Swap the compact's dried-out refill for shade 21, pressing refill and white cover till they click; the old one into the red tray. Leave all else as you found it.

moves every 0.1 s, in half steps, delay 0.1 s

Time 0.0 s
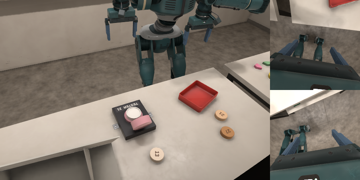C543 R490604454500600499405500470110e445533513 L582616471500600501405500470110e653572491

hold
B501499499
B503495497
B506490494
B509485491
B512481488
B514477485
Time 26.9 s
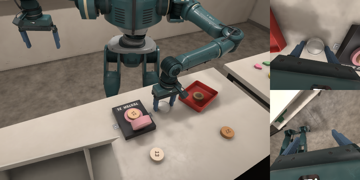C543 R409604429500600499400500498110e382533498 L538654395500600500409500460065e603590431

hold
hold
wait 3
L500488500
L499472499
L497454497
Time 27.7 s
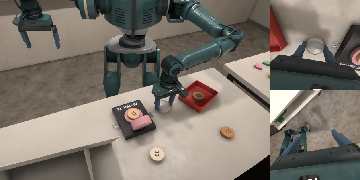C543 R409604429500600499400500498110e382533498 L538652395500600500409500460058e603589431

L492448494
L465452482
L436460465
L418468455
L414474453
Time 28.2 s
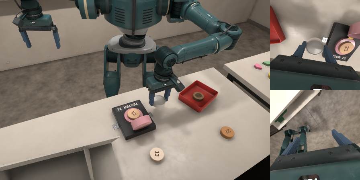C543 R409604429500600499400500498110e382533498 L526640388500600501409500460058e592584424

L414478453
L415480452
L426488458497500500500
L443500469
L470516482
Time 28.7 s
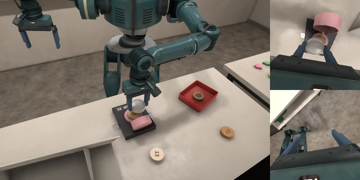C543 R409604429500600499400500498110e382533498 L506637377500600500409501459058e569582418

L490526493
L499520499
L500508500
hold
hold
hold
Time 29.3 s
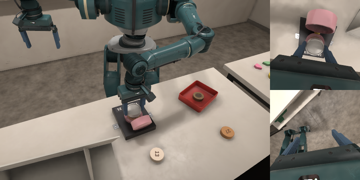C543 R409604429500600499400500498110e382533498 L505640376500600500409500459058e567583418

L500504500
L500508500
L500510500
L500512500
L500514500
L500514500
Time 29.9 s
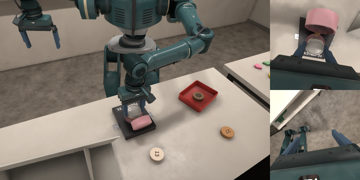C543 R409604429500600499400500498110e382533498 L505642376500600500409500459058e567584418

L500510500
L500510500
hold
hold
hold
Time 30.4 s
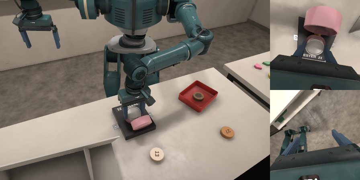C543 R409604429500600499400500498110e382533498 L505645376500600500409500459058e567586418

hold
L500510500
L500516500
L500524500
L500528500
L500520500
L500508500
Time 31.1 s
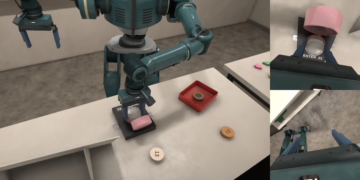C543 R409604430500600499400500498110e382533498 L505646376500600499409500459059e567586418

L500500500
L499494501
hold
L499492501
hold
hold
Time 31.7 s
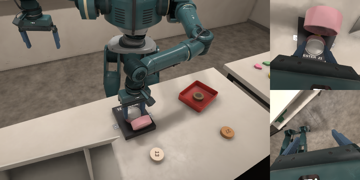C543 R409604429500600499400500498110e382533498 L505646376500600500409500459058e567586418

L500500500500500500500
hold
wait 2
L500500500500500500515
hold
hold
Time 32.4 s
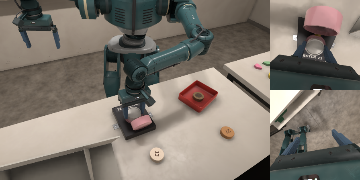C543 R409604429500600499400500498110e382533498 L505646376500600500409500459063e567586418

hold
L501494501
L499480501
L499464501
L499452501
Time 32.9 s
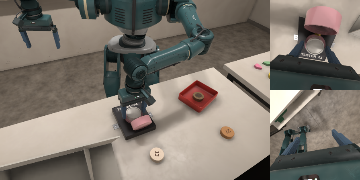C543 R409604429500600499400500498110e382533498 L505643376500600500409500459073e567584418

L501446513501500499507
L500444540
L497448562
L497454574
L499464569
